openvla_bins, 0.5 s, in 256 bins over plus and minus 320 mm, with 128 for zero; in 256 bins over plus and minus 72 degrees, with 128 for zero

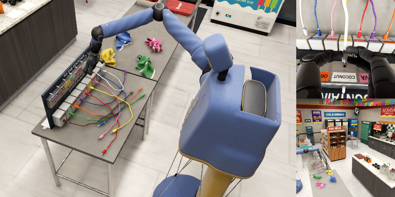R -422 -200 2020, -29 61 74, -36 64 -67, 8, tips 0 -17 159, 15 10 162, -15 15 160. Base. Camera 1547, 8 -70 -71

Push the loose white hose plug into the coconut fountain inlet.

124 127 128 128 128 128 0 128 128 128 128 128 128 128 128 128 128 128 128
